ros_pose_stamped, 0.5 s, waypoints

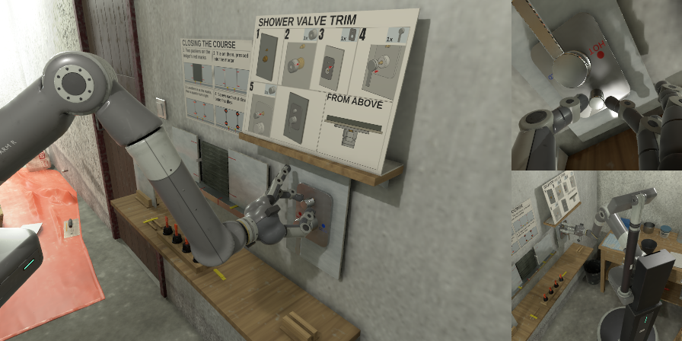R 771 288 332, 74 67 0, -55 61 57, 24, tips 0 -25 176, 30 96 176, 0 23 178, -30 100 175. Base. Camera 665 -517 749, -2 93 -37, 100 2 0
pose: {position: {x: 0.7710, y: 0.2879, z: 0.3319}, orientation: {x: -0.045, y: 0.707, z: 0.437, w: 0.554}}
gripper: {position: 0.0245}
thumb: {thumb_x: 0.0000, thumb_y: -0.0249, thumb_z: 0.1762}
index: {index_x: 0.0303, index_y: 0.0956, index_z: 0.1765}
middle: {middle_x: 0.0000, middle_y: 0.0229, middle_z: 0.1782}
ring: {ring_x: -0.0303, ring_y: 0.1001, ring_z: 0.1747}
base: {forward: 0.0000, left: 0.0000, turn_left: 0.000}

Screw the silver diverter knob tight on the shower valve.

pose: {position: {x: 0.7713, y: 0.2879, z: 0.3321}, orientation: {x: -0.380, y: 0.600, z: 0.116, w: 0.694}}
gripper: {position: 0.0305}
thumb: {thumb_x: 0.0000, thumb_y: -0.0273, thumb_z: 0.1762}
index: {index_x: 0.0303, index_y: 0.1230, index_z: 0.1584}
middle: {middle_x: 0.0000, middle_y: 0.0261, middle_z: 0.1783}
ring: {ring_x: -0.0303, ring_y: 0.1217, ring_z: 0.1604}
base: {forward: 0.0001, left: 0.0000, turn_left: 0.000}
